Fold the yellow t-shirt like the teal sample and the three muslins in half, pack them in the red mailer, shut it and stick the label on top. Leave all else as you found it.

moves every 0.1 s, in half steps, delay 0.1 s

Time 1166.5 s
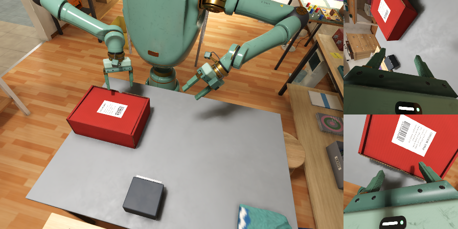C552 R452660414501595470405492469101e387579446 L529639384432571480568570521079e625582433

R499524536489534494500
R500526531489534494500
R501530527492534494500
R502532520492534494500
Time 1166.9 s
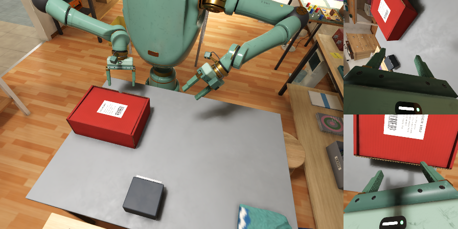C552 R452666421497593464400495495101e387587446 L529639384432571480568570521079e625582433

R500534513489534494500
R499536507489534494500
R499536502491532495500e514530496
R498536496495520496500
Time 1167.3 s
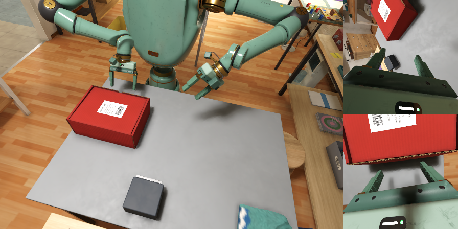C552 R452673422491591459402500520101e390596446 L529639384433571480568570521079e625582433

R498534493
R499522494
hold
hold
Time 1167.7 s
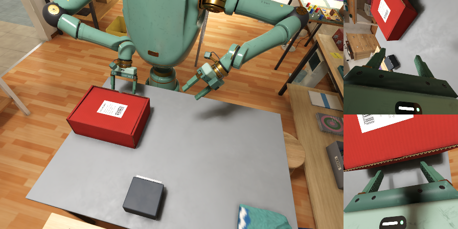C552 R452677421491591459403500523101e391599446 L529639384432571480568570521079e625582433

hold
R497504495
R496506486
R496506483
R497506485
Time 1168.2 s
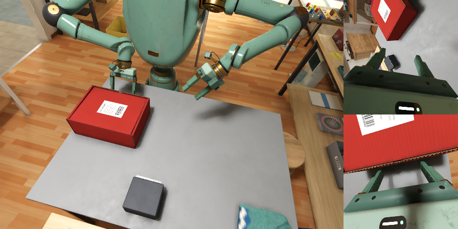C552 R451678419491591459403500523101e391599446 L529639384432571480568570521079e625582433

R497506485
R496506483
R493506474
R491504464
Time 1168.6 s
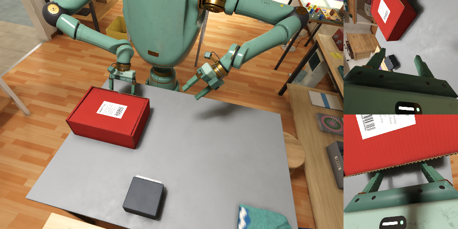C552 R450679415491591459403501523101e391598446 L529639384432571480568570521079e625582433

R490502458
R490502458e503480490
R489502460
R489500460
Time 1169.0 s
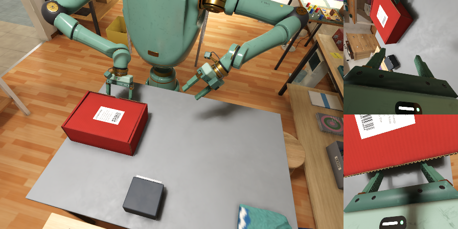C552 R448679406491591459403500523101e392596445 L529639384432571480568570521079e625583433

R490500458
R490502458
R489502460
R491502464
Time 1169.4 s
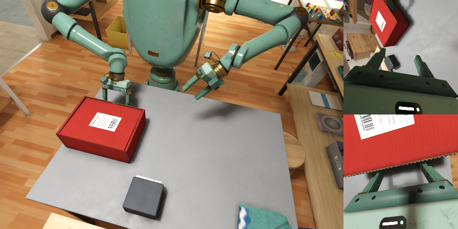C552 R446679397491591459403501523101e392595444 L529639384432571480568570521079e625583433

R496502476
R499502492
hold
hold
hold
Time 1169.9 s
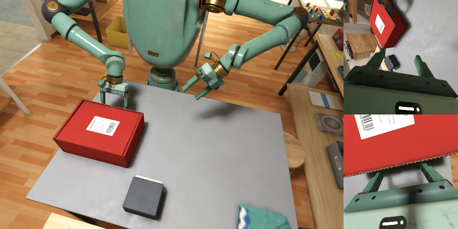C552 R446679394491591459403501523101e393595443 L529639384432571480568570521079e625583433

hold
R496502486
R493502474
R491502467
R492502465
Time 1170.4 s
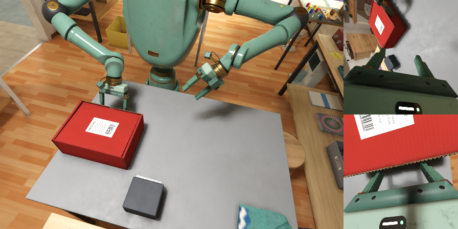C552 R445679390491591459403501523101e394595443 L529639384432571480568570521079e625583433

R492502465
R492500465e512486489
R493502468
R491502467
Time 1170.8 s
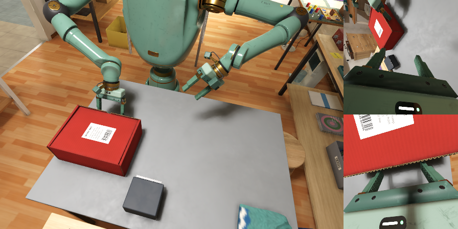C552 R443678383491591459403501523101e396594441 L529638384432571480568570521079e625583433

R493502468
R493502468500500500500
R493502474
R496502483
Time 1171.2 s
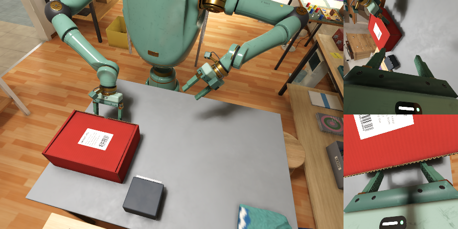C552 R441679376491591459403501523101e399594439 L529639384433571480568570521079e625583433

R497502487
R497502487
R496502486
R497502487
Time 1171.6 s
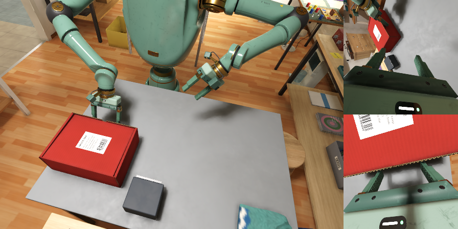C552 R441679373491591459403501523101e400595439 L529639384432571480568570521079e625583433

R498502493
hold
hold
R503498513
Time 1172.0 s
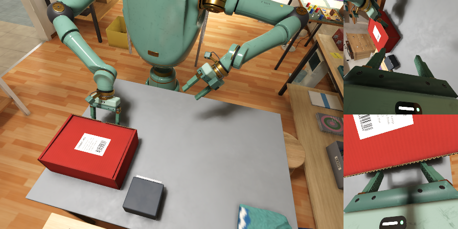C552 R440679371491591459403501523101e400595439 L529639384432571480568570521079e625583433

R504494527
R505492532
R503490534
R495478537
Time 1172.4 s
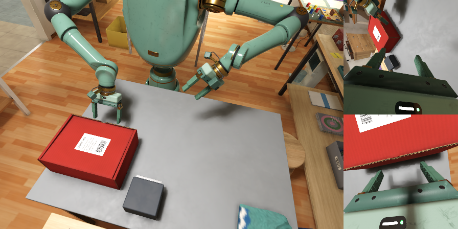C552 R441676378491590458403501523101e396593441 L529639384432571480568570521079e625583433

R489464542e466460516
R485458547
R483458549
R483458549
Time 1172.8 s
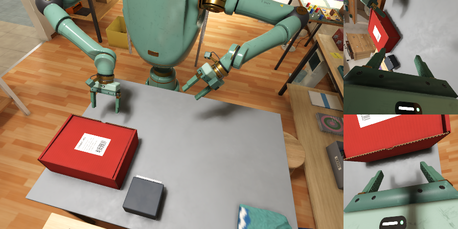C552 R438668388491590458403501523101e389586445 L529639384432571480568570521079e625582433

R482458547
R474456544502500501500
R465454539504500501500
R461452538
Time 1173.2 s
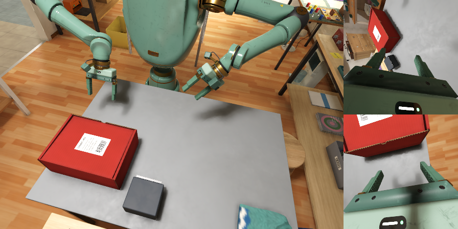C552 R433657397491591459403500523101e381579452 L529639384432571480568570521079e625582433

R461452538504500498500
R461452538506500499500
R461452538e468452551
R463452539504500501500
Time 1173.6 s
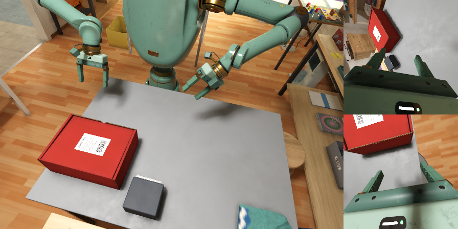C552 R425646405491592461403500523101e373571463 L529639384432571480568570521079e625583433

R464456538506500499500
R475474524
hold
hold
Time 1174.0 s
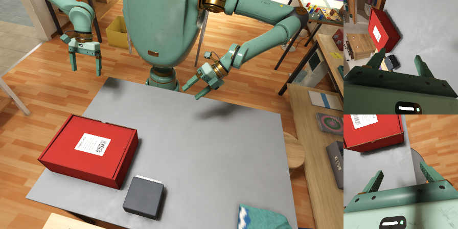C552 R420640410492593463403500523101e369567471 L529638384432571480568570521079e625583433

R501502498
hold
hold
hold
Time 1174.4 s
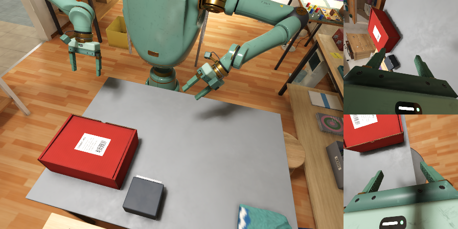C552 R420640410492593464403500523101e369567471 L529639384432571480568570521079e625583433

hold
hold
hold
hold
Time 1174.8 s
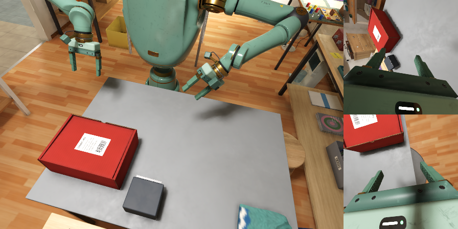C552 R420640410492593464403500523101e369567471 L529639384432571480568570521079e625583433

hold
hold
hold
hold
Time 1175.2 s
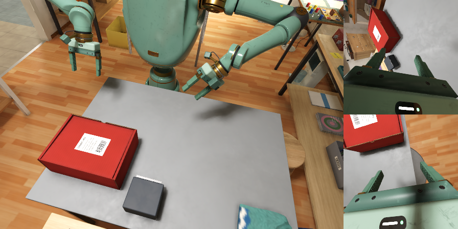C552 R420640410492593464403500523101e369567471 L529639384432571480568570521079e625583433

done
